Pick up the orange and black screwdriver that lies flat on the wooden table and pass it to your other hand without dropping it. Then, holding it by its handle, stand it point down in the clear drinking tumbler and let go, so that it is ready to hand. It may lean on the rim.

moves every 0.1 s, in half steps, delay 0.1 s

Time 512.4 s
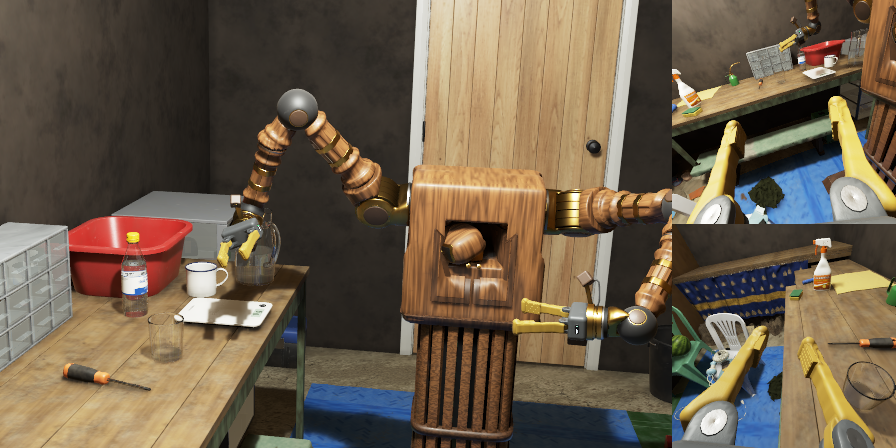C514 R443630682489525404411541520038e478550722 L591638629407507535535496594100e679587661

R437534462516542483500
R438536464516542483500
R438538464516544483500e531512436
R439538463516544483500e533516432
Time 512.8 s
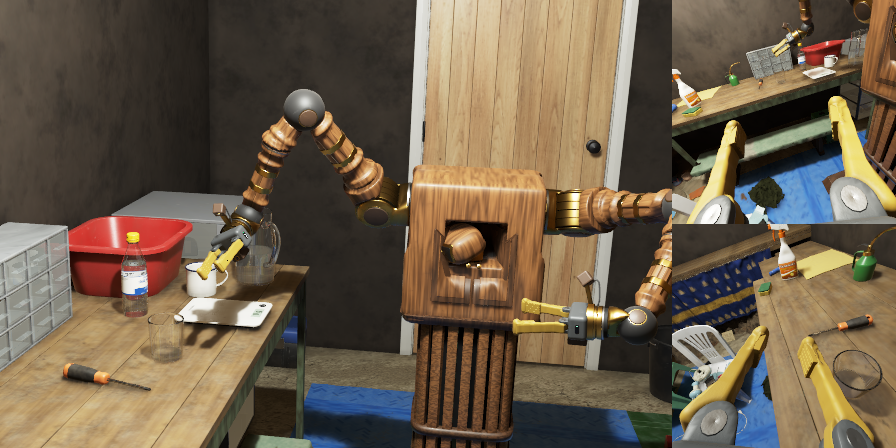C514 R432635675469536412424547546038e482549717 L591638629406507535535496594100e679587661

R442540464516542483500e533520430
R443542466516542483500
R441544467516542483500
R443544466518544482500
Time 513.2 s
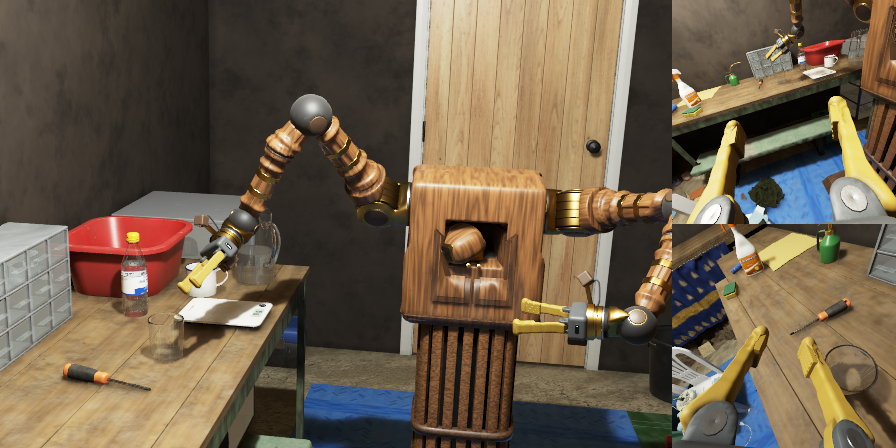C514 R421642668453548426444549567038e486551708 L591638629406507535535496594100e679587661

R444546468518542482500
R446546467518542482500
R445546469517542485500
R446546468516542483500
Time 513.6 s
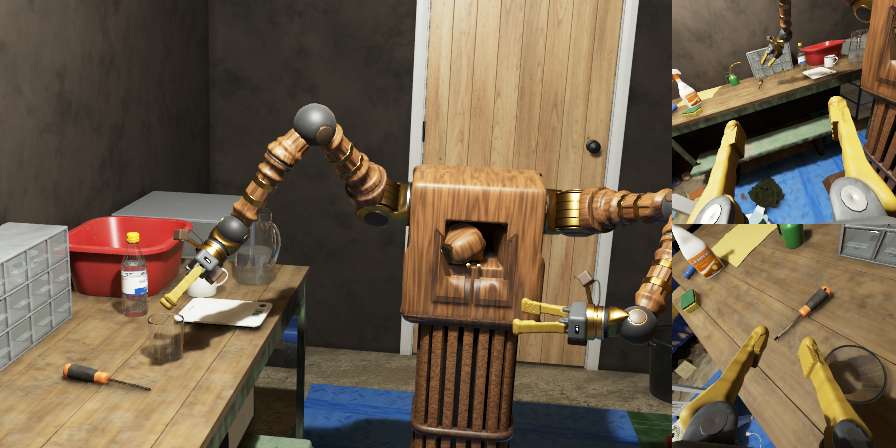C514 R411650662442560445469546583038e489555701 L591638629406507535535496594100e679587661

R446548468518542482500e490564449
R447550470518542482500
R447550470519542484500
R449548469517542485500e435580494
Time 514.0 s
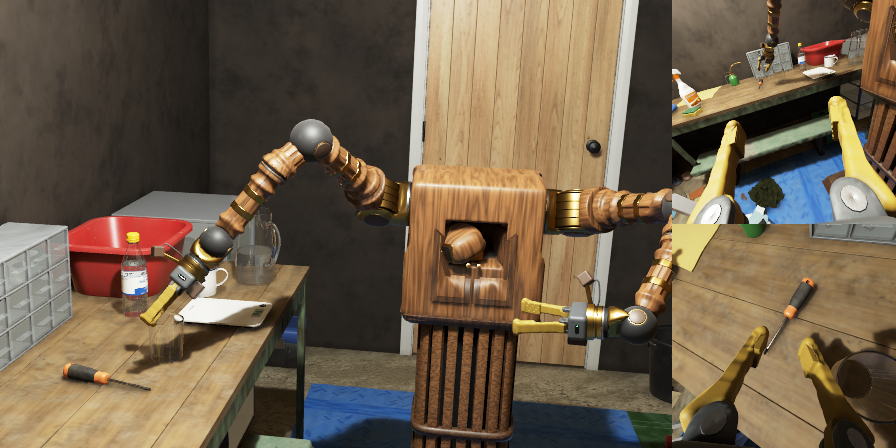C514 R401658656438571467496539592038e487563695 L591638629406507535535496594100e679587661

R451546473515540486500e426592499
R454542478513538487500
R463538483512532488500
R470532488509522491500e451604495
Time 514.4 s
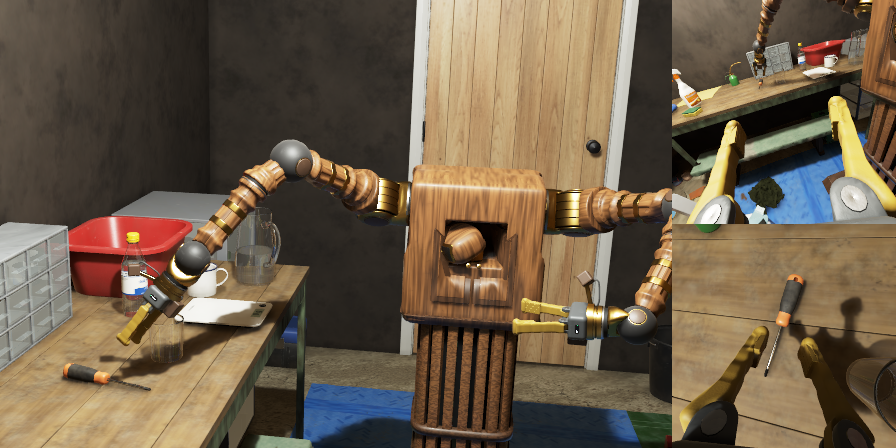C514 R393666650440579490522529593038e476574695 L590638629406507535535496594100e679587661

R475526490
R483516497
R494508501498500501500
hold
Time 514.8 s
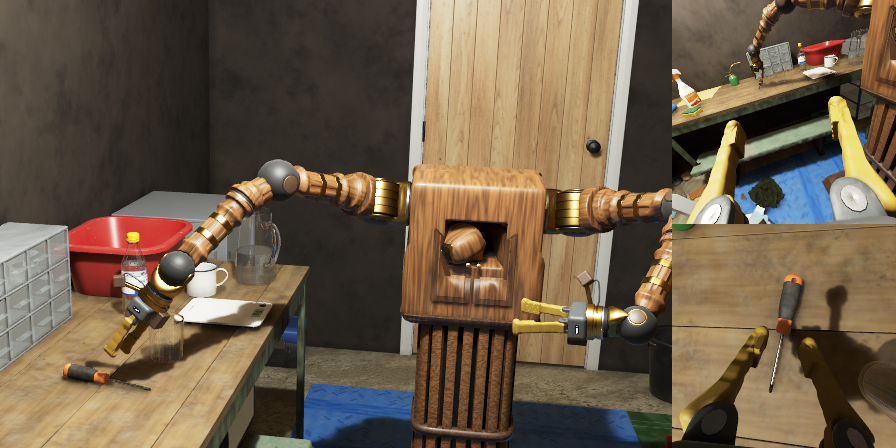C514 R388670648442581497530525592038e469586696 L590638629407507535535496594100e679587661

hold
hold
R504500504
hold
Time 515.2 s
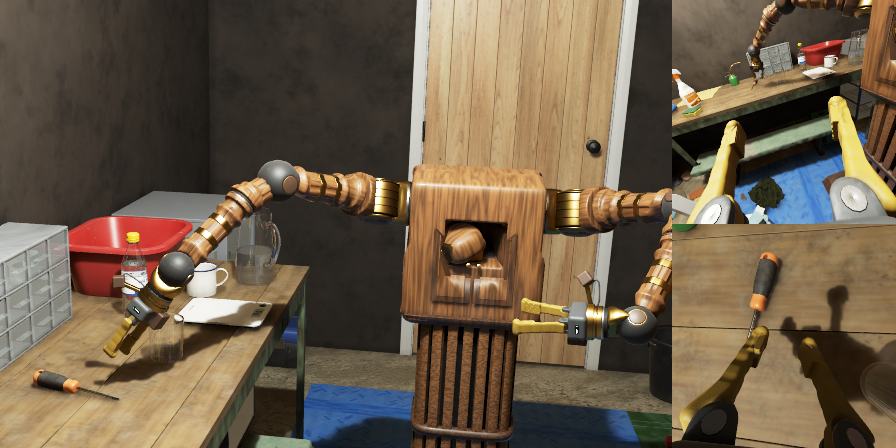C514 R388670647442581496530526592038e469586697 L590638629407507535535496594100e679587661

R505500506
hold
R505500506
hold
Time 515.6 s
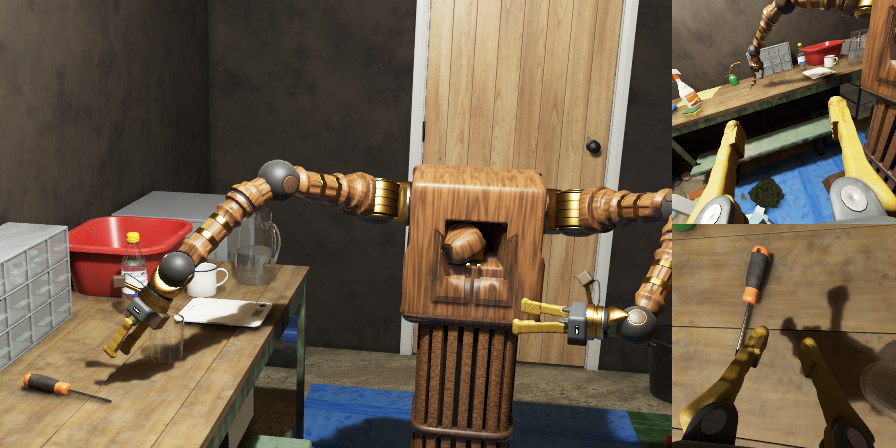C514 R388670648442581496529526592038e469586697 L590638629407507535535496594100e679587661

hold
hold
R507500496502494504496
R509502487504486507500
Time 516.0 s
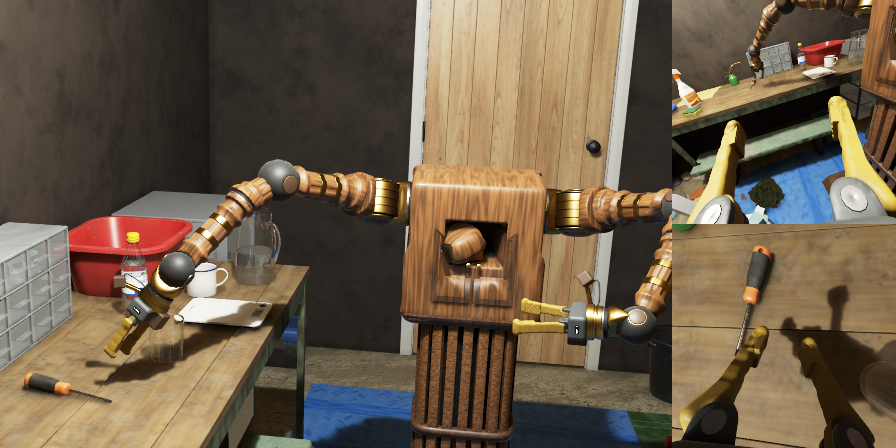C514 R388671648442581496529526592038e469586696 L590638629407507535535496594100e679587661

R511504472505476511500
R513506462507470514500
R513508458508466516500
R514512455507464519500
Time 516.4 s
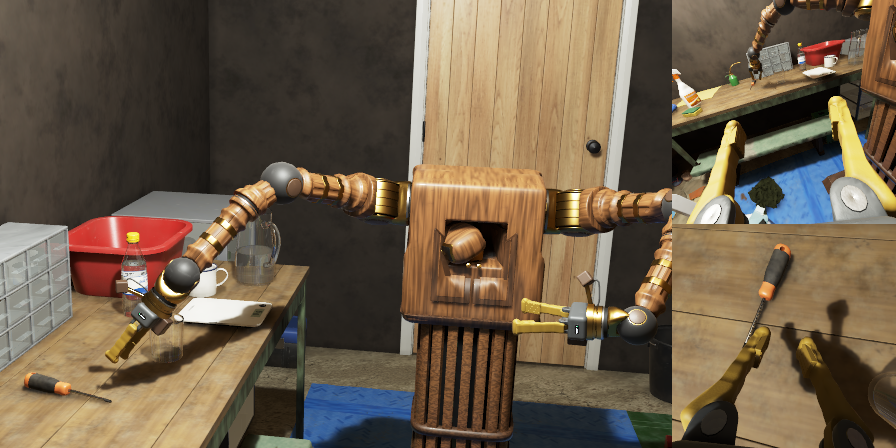C514 R389671642438578490515524596034e471587694 L590638629407507535535496594100e679587661

R511514454507462519500
R509518455506462517500
R504522462508464516500
R503524470507468514500
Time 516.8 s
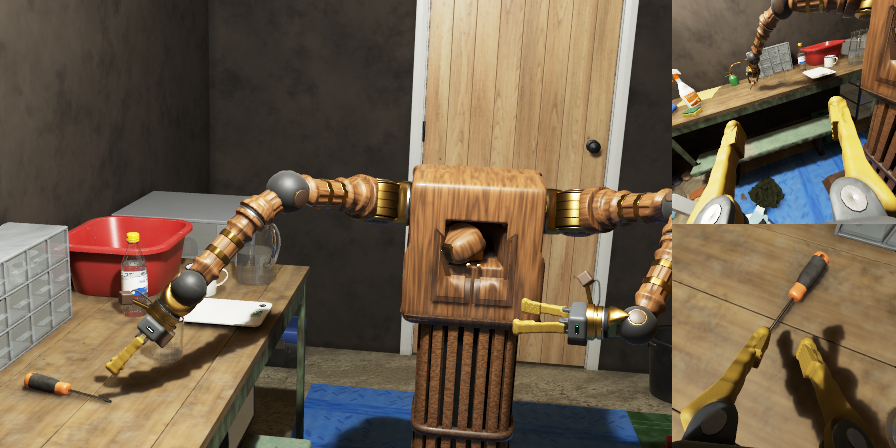C514 R390674633433571479490519598034e475590689 L591638629407507535535496594100e679587661

R499526476506470513500
R497526479504476512500
R492530484502484508500
R488532488
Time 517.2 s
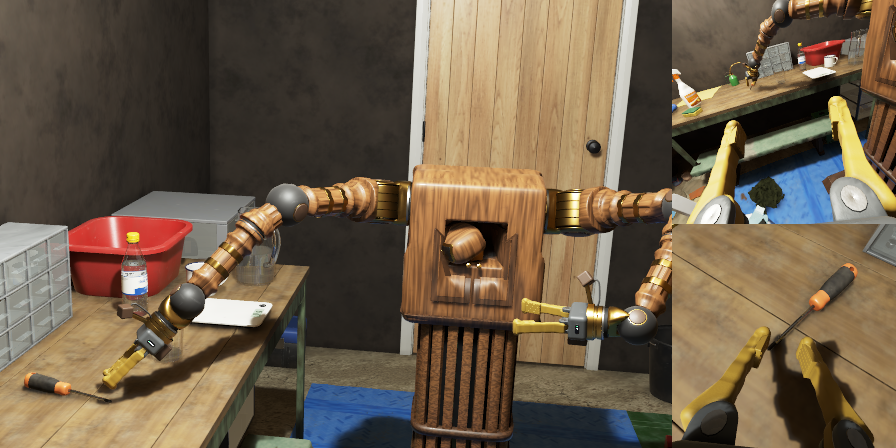C514 R388679628432567471473514595034e475597688 L591638629407507535535496594100e679587661

R488528493
R487520502500500500492
R498510510
R506502517498500501490
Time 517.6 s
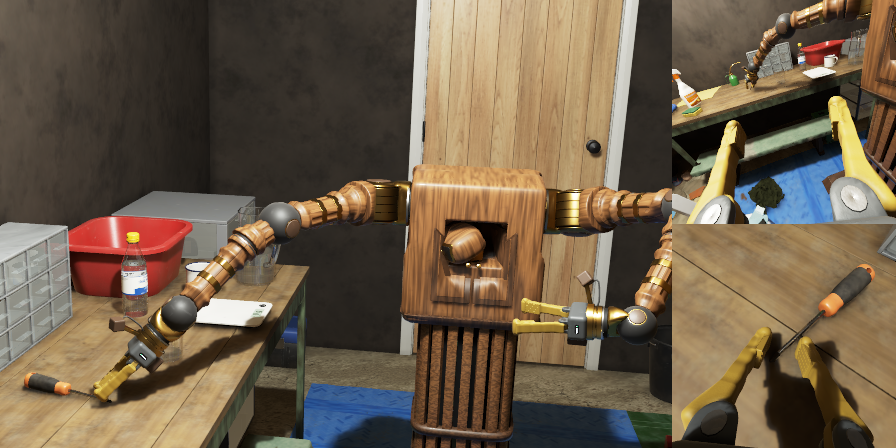C514 R384684625432567470471513595027e471608690 L590638629407507535535496594100e679587661

R518500522
R520500531498498501495
R520500537
R519502542500498500484
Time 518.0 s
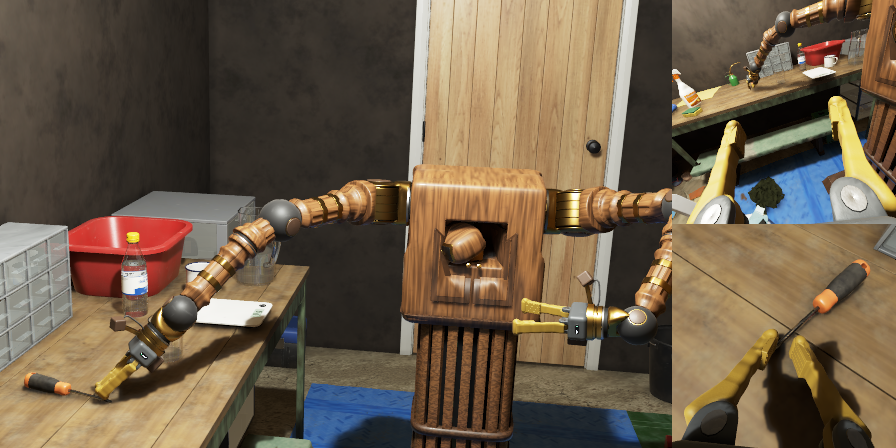C514 R385684628432567470471514595016e471607690 L591638629407507535535496594100e679587661

R517504543
R515504544
R511504541
R515506539
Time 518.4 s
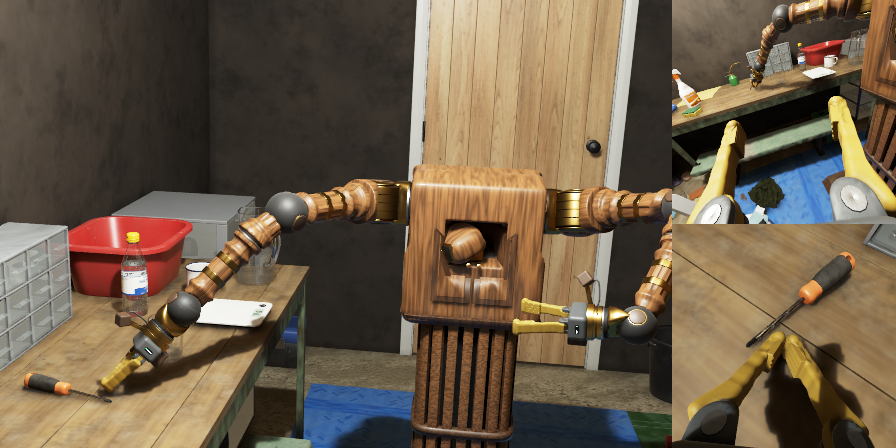C514 R386684634432567469471514595000e474602687 L591638629407507535535496594100e679587661

R529508537501500497500
R552508532502500495500
R582506526504498489500
R608506520505498487500
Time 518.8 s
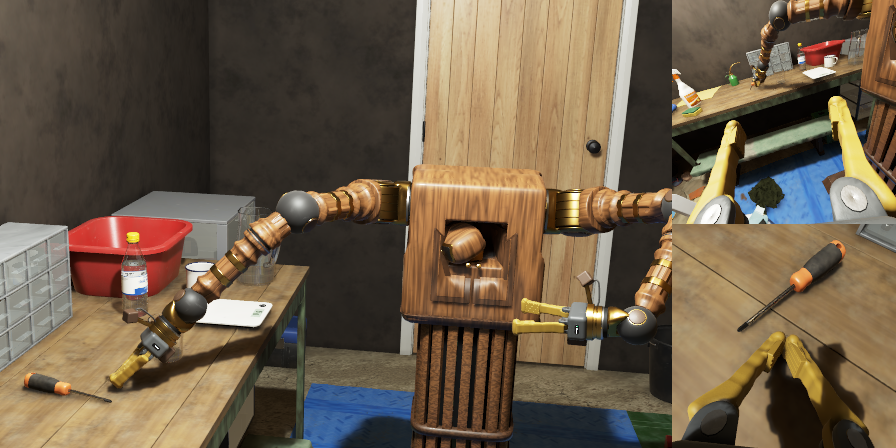C514 R390684639434568469471514595000e481600682 L590638629407507535535496594100e679587661

R619506510506498486500
R616508505506498486500
R600508500506498486500
R587508500505498487500
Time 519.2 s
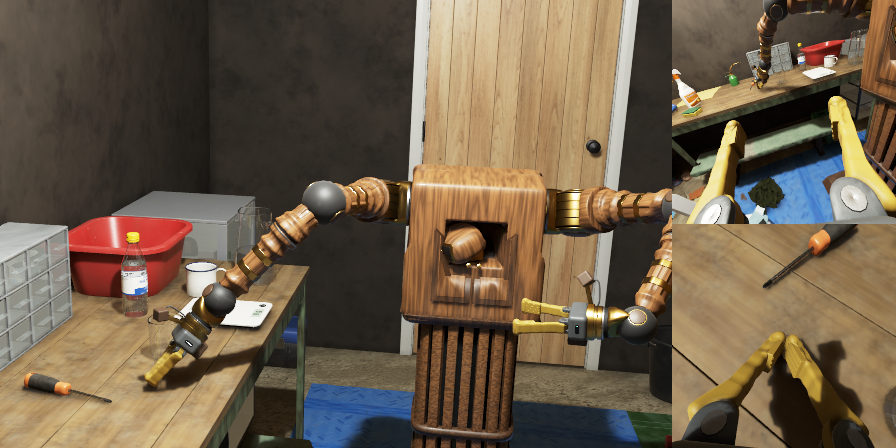C514 R409684640439574470471514595000e495593676 L591638629407507535535496594100e679587661

R571508499504500489500
R558506500503500492524
R537506502
hold
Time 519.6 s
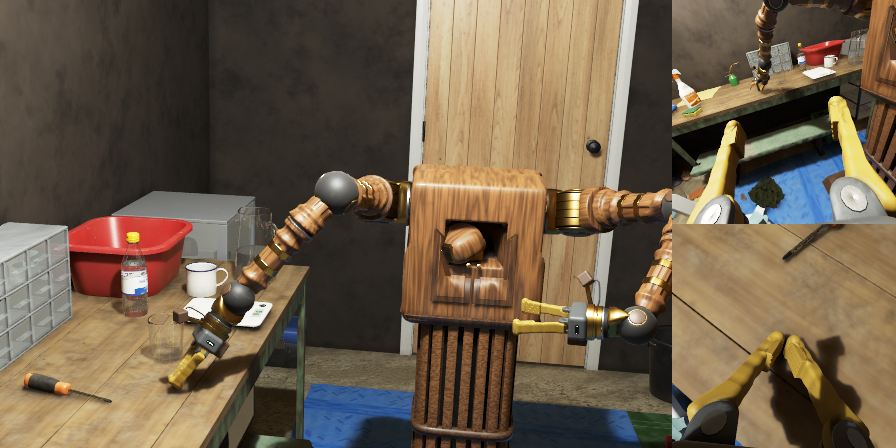C514 R420684639443577471471514595010e501587675 L591638629407507535535496594100e679587661

hold
R504502504501498497524
R500486504
R494466505501498493500
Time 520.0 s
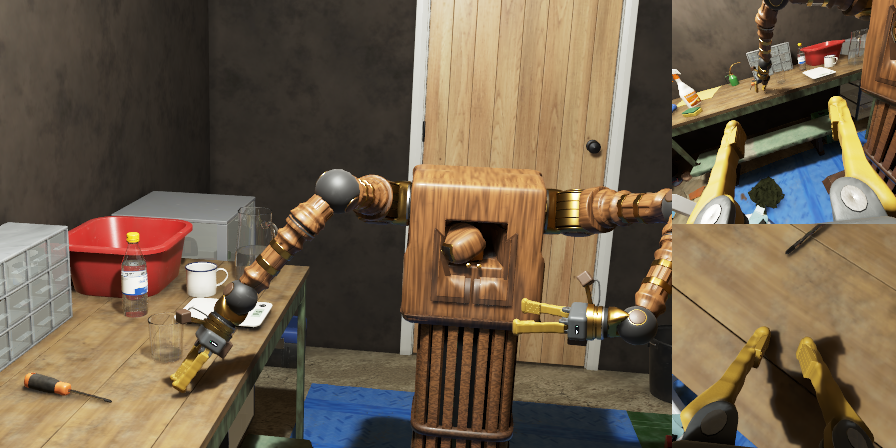C514 R421684639444578472471514595043e502586675 L591638629407507535535496594100e679587661

R479450502505498487500
R460440495505496479500e311452647
R442442491504496476500
R437450493503496474500
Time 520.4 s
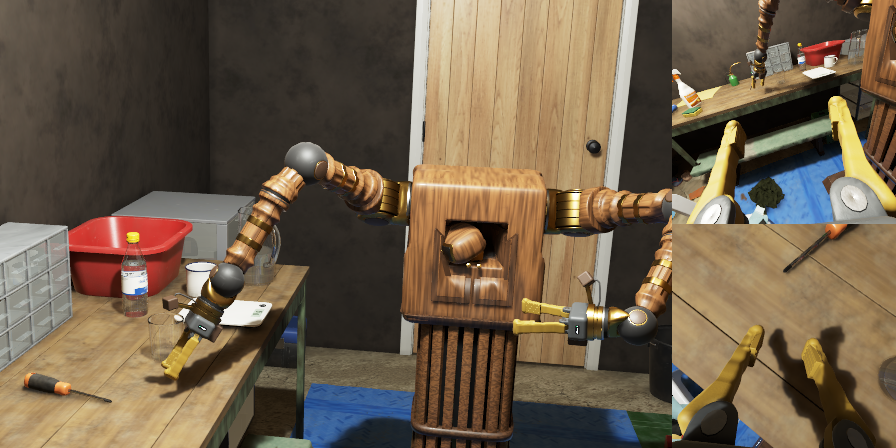C514 R416675638451583473471514595048e485574688 L591638629407507535535496594100e679587661

R440466501503498479500
R452478506503498483500 L501502502
R470490508502498490500
hold
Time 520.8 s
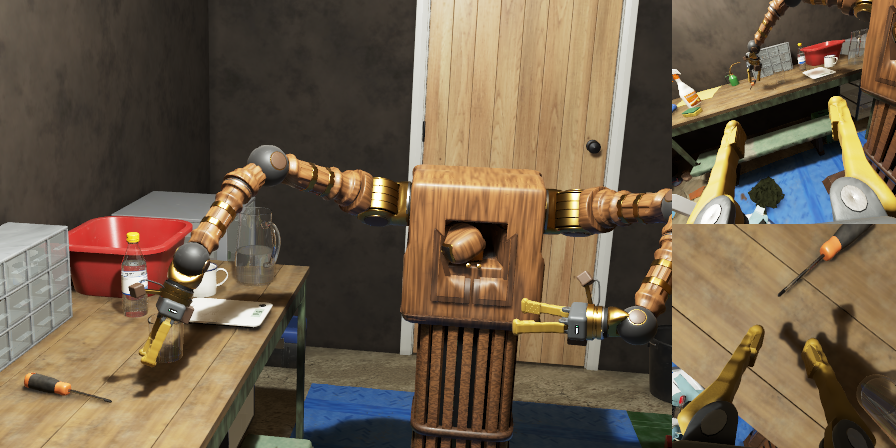C514 R406669636463589474471515595048e463580709 L590638629407507535535496594100e679587661

hold
R502500504500500500500
R503500505
hold
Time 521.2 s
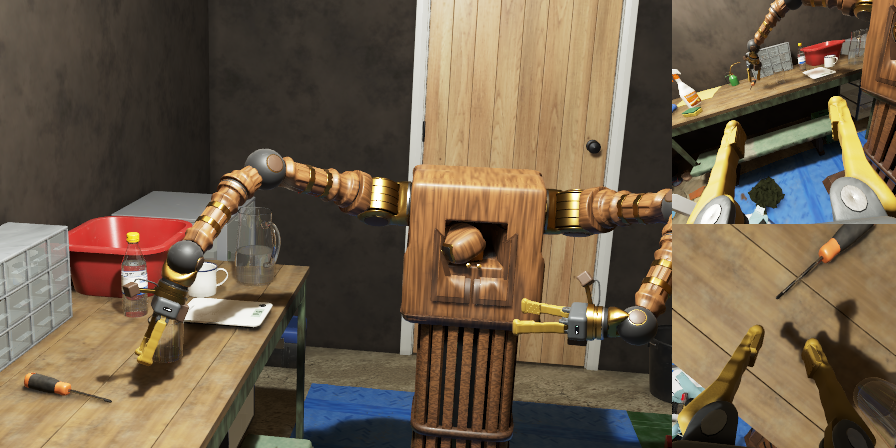C514 R404669636464590474471516594048e461582710 L590638629407507535535496594100e679587661

hold
hold
R494502501499498507488
R484506495499498516500
R471512486499496525500
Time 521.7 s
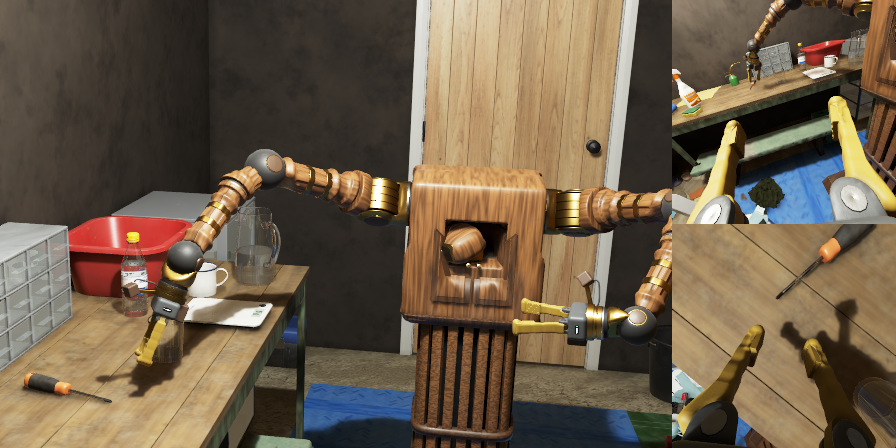C514 R404669636464589474471515594044e461583710 L590638629407507535535496594100e679587661

R462516481498494532500
R455520477499492538500
R455524477498490541500
R461526479499490538500
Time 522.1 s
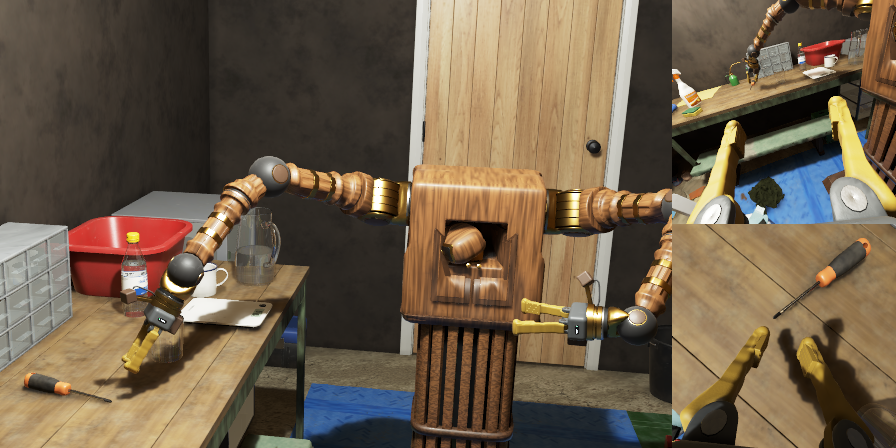C514 R397672632450582472466511593036e464586702 L590638629407507535535496594100e679587661

R466528481497492535500
R473528486498492532500
R479528490498494528500
R486530489499494521500
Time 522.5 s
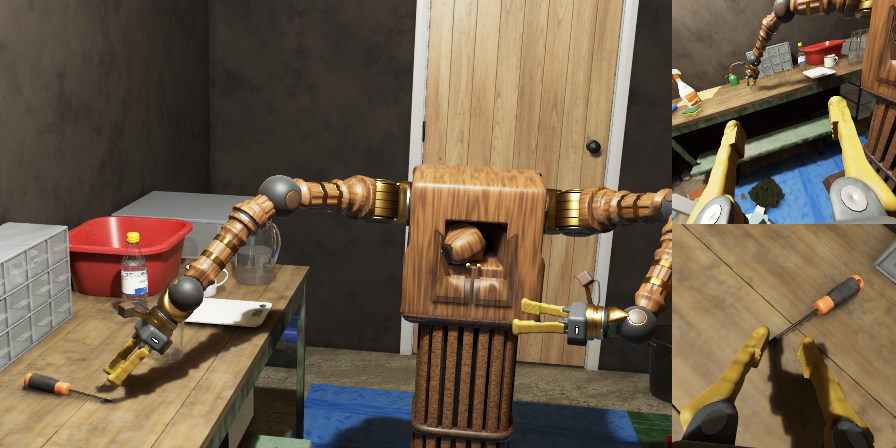C514 R389677628435570469460503591036e471595691 L590638629406507535535496594100e679587661

R488532493
R490530498
R493522508
R501512511
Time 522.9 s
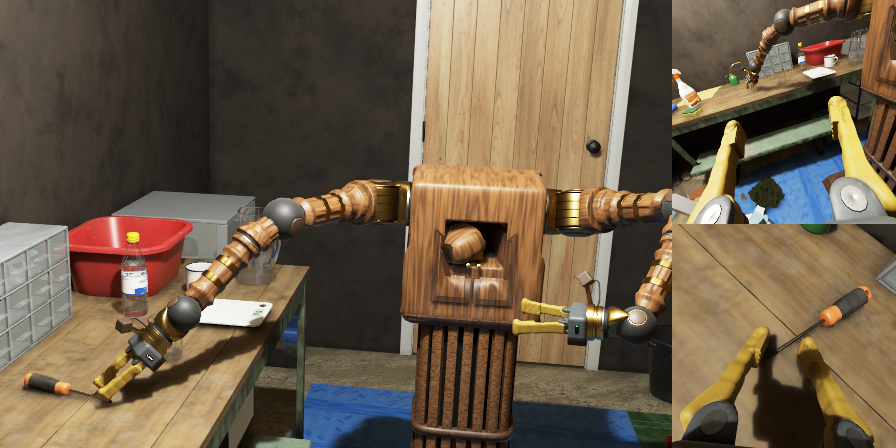C514 R385683625430564467457500590036e472606689 L590638629407507535535496594100e679587661

hold
hold
hold
hold
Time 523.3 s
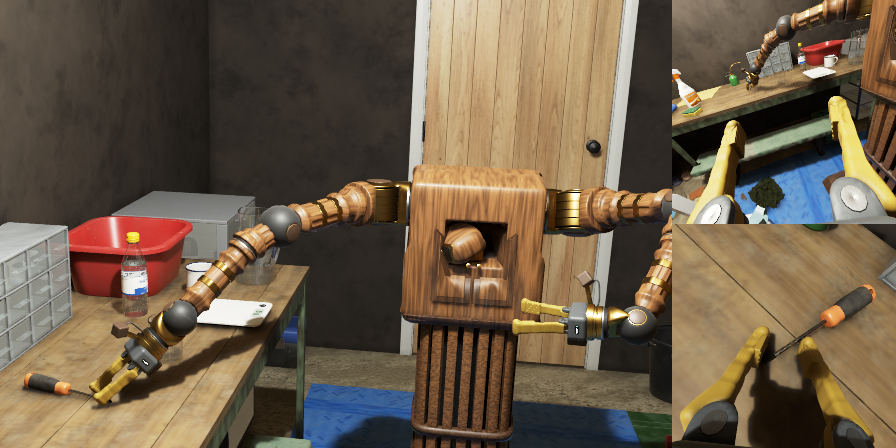C514 R384684625430564467457500591036e471610690 L590638629407507535535496594100e679587661

hold
hold
hold
R515496513
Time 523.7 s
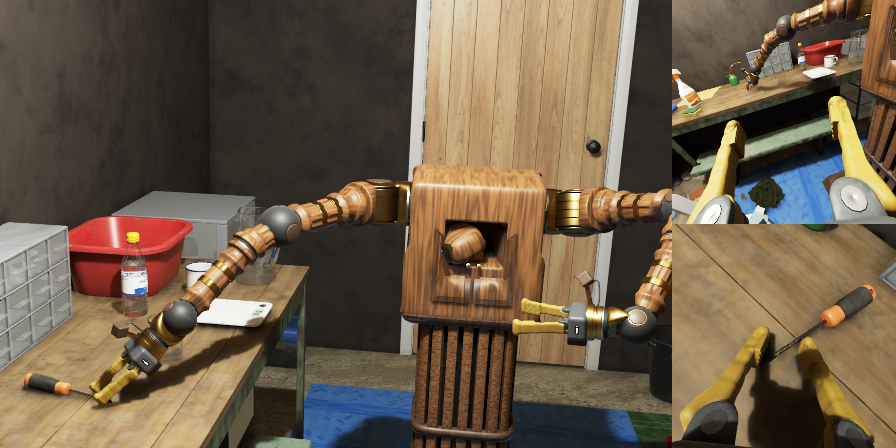C514 R384684625430564467457500590036e471610690 L590638629407507535535496594100e679587661

hold
hold
hold
hold
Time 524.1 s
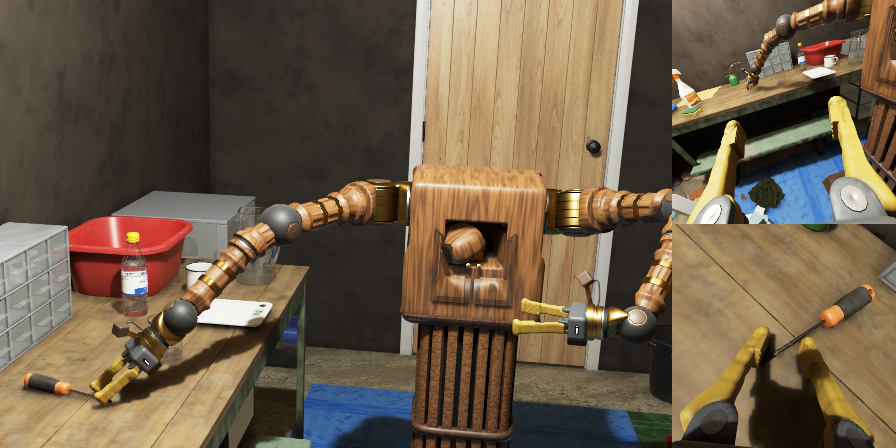C514 R384684625430564467457500590036e471609690 L590638629407507535535496594100e679587661

R514502511500500500492
R514506511500500500485
R515506513
R515504517498500501497
